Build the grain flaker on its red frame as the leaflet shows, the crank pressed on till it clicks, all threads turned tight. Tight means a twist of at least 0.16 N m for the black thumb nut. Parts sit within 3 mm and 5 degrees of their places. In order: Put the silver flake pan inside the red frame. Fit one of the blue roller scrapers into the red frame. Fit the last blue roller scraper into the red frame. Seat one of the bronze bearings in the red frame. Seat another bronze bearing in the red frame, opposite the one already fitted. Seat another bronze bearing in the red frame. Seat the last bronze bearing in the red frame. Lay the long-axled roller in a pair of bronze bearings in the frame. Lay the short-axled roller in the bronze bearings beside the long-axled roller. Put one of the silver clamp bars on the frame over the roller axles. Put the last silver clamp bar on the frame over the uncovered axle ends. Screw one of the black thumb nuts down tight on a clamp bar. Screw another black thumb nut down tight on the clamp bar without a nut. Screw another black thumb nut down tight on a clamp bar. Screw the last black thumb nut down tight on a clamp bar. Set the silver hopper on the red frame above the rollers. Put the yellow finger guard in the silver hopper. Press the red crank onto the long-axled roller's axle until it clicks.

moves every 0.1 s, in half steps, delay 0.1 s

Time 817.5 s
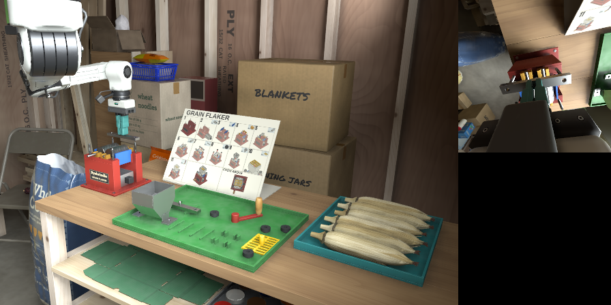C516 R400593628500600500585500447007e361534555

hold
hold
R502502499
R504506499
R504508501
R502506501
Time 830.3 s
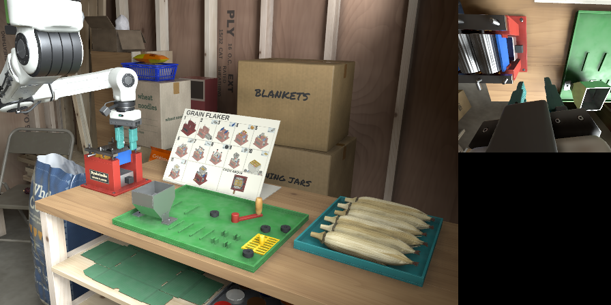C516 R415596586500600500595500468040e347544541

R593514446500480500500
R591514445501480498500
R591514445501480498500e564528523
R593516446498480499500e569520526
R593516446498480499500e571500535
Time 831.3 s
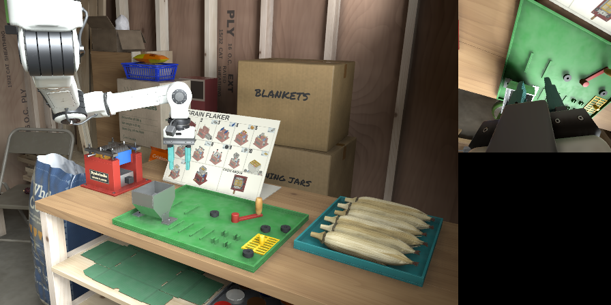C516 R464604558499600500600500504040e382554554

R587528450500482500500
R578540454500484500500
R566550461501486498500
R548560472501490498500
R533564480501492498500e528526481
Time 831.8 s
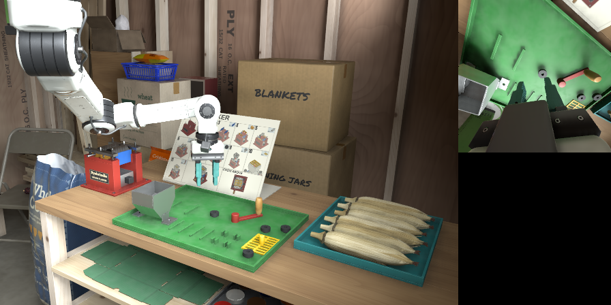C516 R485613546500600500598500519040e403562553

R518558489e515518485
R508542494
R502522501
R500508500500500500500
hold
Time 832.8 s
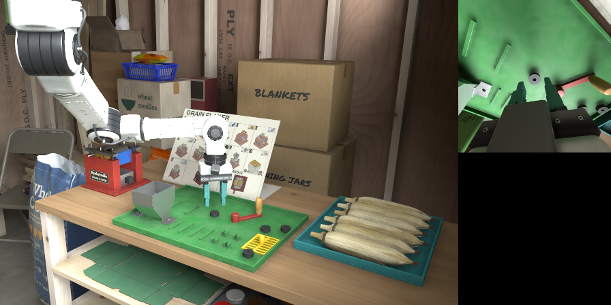C516 R490628543500600500597500523040e407567549

R501532498
R500528500
R500524500
hold
R500504500
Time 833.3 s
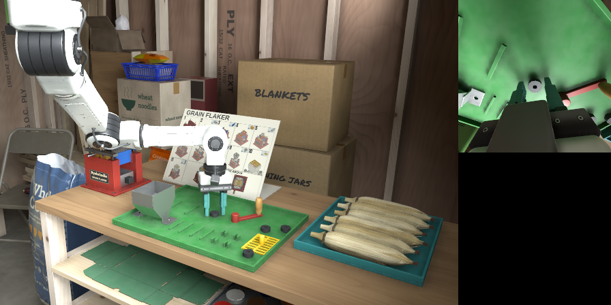C516 R490635543500600500597500523040e407570546

hold
R500500500500500500460
hold
hold
hold
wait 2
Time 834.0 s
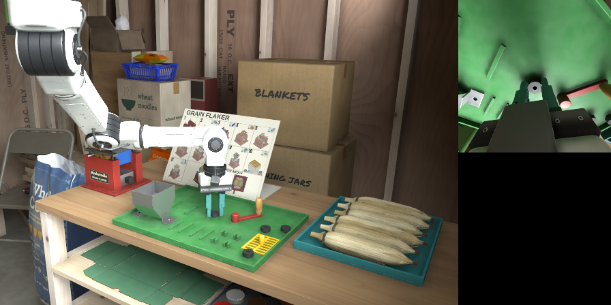C516 R490635543500600500597500523028e407571546

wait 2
R500478500
R498456501e496482515
R483436514500494500500e483474522
R469426528500488500500
R449428546498482499500
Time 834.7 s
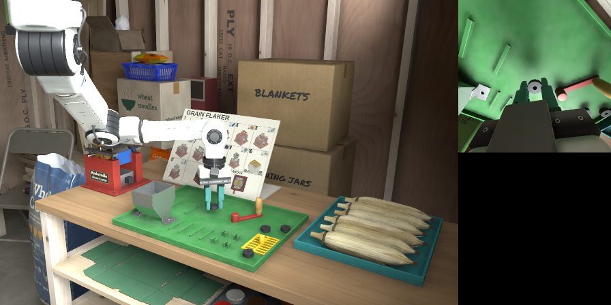C516 R489628544500600501597500524028e406568549

R435442558498476499500
R426456568499472502500e431480507
R421466571499472502500e432480505
R421470571499472502500e432484499
R421472573500470500500e435488494
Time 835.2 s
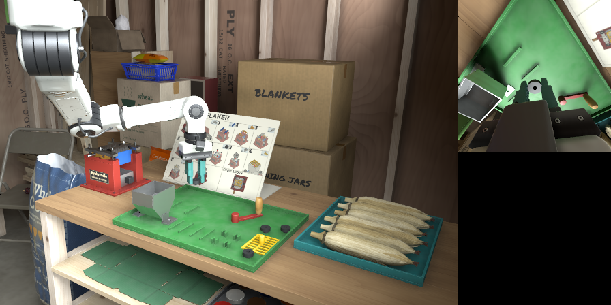C516 R472613559500600500590500544028e390562551

R421474573500470500500e440484493
R419476572500470500500e442484493
R419474572502472501500e448482493
R421474573502472501500e454480495
R421474573500470500500e458478494
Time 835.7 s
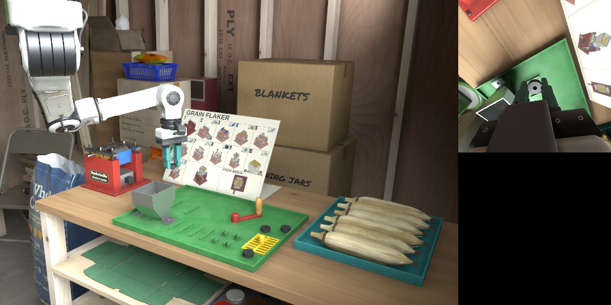C516 R451607578501600500575500566028e374559549

R421474571500470500500e464480496
R421474573500470500500e467478499
R421474573500472500500e471476500
R421474573500472500500e476472503
R421474573502470501500e478472504
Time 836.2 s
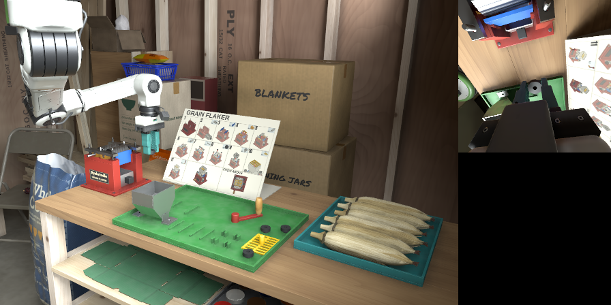C516 R430600597501600500555500584028e364553548

R421474573502470501500e484474506
R421472573502472501500e487468509
R421474571499472502500e492464512
R421474573499470502500e497462516
R421478573500470500500e503464518
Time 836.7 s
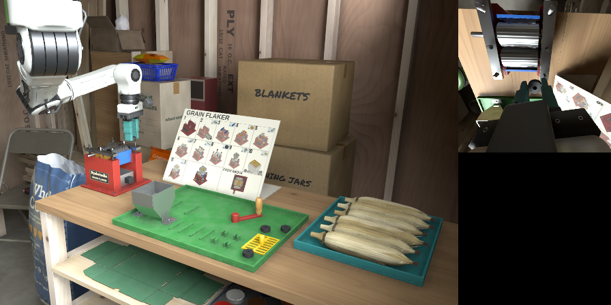C516 R409593616501600500531500595028e360545550

R421482571502470501500e507462519
R427494566502474501500
R438506557502478501500
R460522538502484501500
R480530519
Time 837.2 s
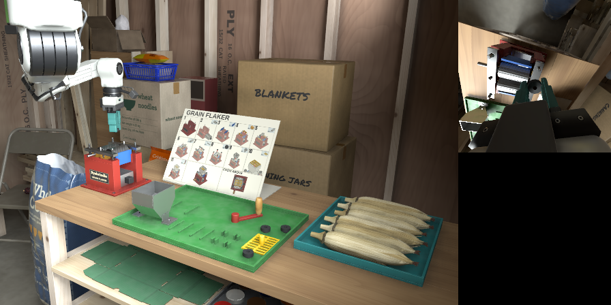C516 R390591633501600499507501600028e363536555

R494522507
hold
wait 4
R501500498
hold
hold
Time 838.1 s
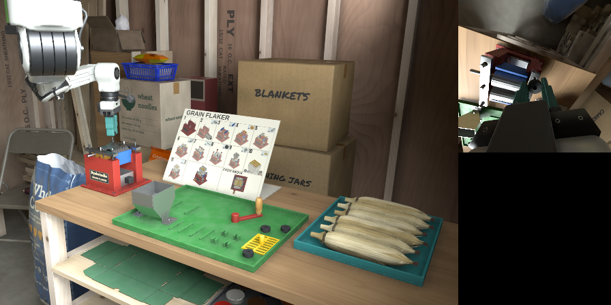C516 R387595636501600500504500600028e365537556

R500500500
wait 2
R500502500499498502500
R500504500
R500506500
R500508500
R500508500
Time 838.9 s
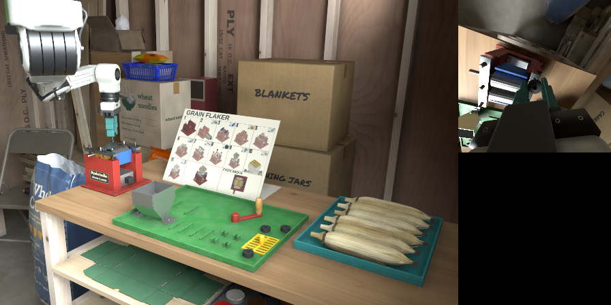C516 R387596636500600500503500600028e365537556

R500508500
R501510498
R501512498
R500510500
R500508500
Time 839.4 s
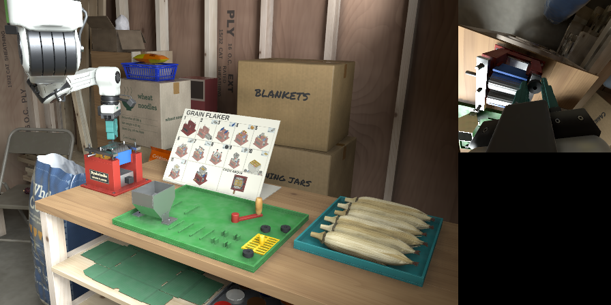C516 R387599636500600500503500600028e366538556

hold
R500502500
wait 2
R500502500500546500500
R500502500500592500500
R500502500500614500500e494490500
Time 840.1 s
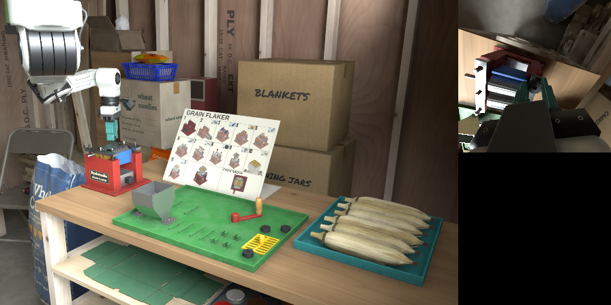C516 R387599636500600500514500599028e366538556

R500502500500616500500
R500502500500616500500
R500502500500614500500
R500502500500614500500
R500502500500616500500e498490501
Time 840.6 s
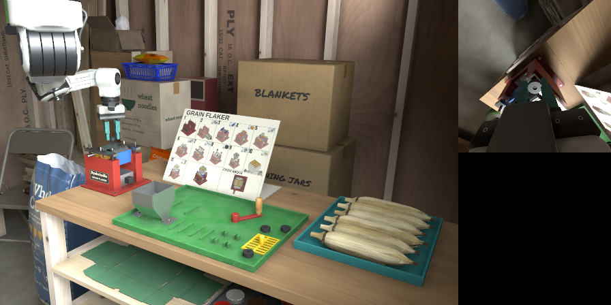C516 R387600636500600500592500539028e365537556

R500502500499616502500
R498502499499614502500
R498502499499614502500
R498502499499616502500
R498502499499616502500e498492501
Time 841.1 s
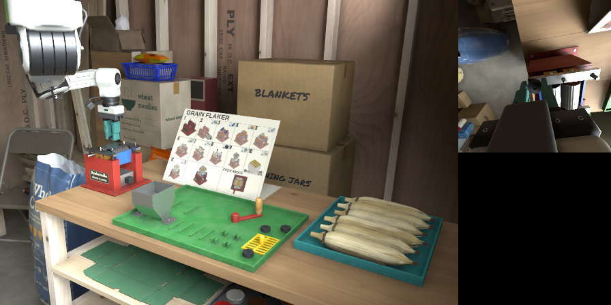C516 R387600636500600500581500441028e365535556

R498502499499614502500
R498502499499614502500
R498502499499614502500
R498502499500614500500e498492501
R498502501500616500500
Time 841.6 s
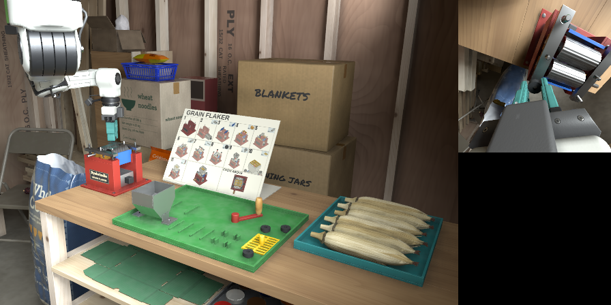C516 R387600636500600500491500400028e364534557

R498502501499616502500
R498502501499614502500
R498502501500614500500
R498500501500608500500e498492501
R498500501499570502500
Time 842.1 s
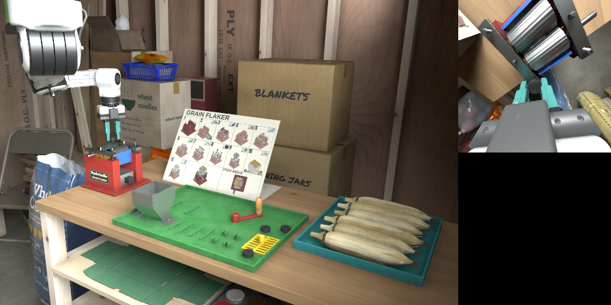C516 R387600636500600500410500457028e364533557

hold
R499500502
hold
hold
R499500502502500501510
R499500502502500501508
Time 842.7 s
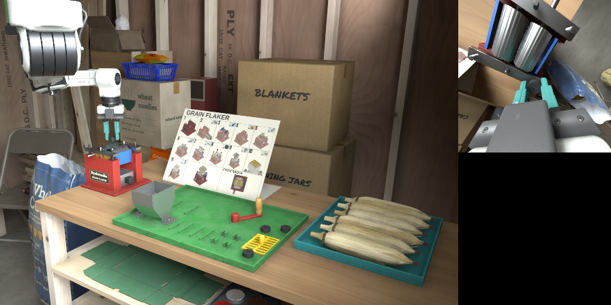C516 R387600636500600500401500487028e364532557

hold
hold
R500500500500498500500
hold
R500500500500492500500
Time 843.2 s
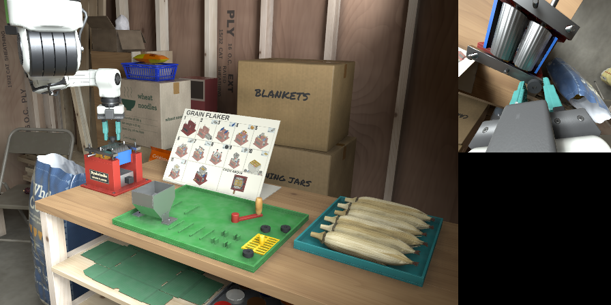C516 R387600636500600500401500487036e364532557

R500498500500476500500
R500498500498450499500
R500500500500416500500
R501500498500394500500
R498498499500386500500e500500500
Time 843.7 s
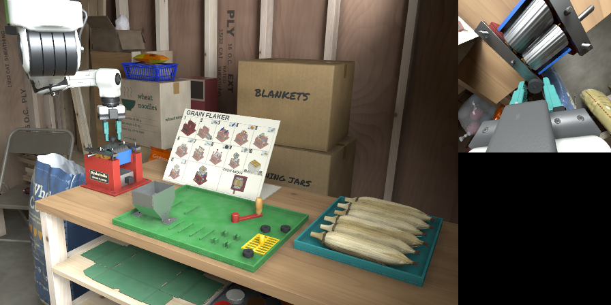C516 R387600636500600500417500444036e365533557

R500498500500386500500
R500500500500386500500
R501500498500386500500
R500500500499386502500e502502499
R500500500499386502500
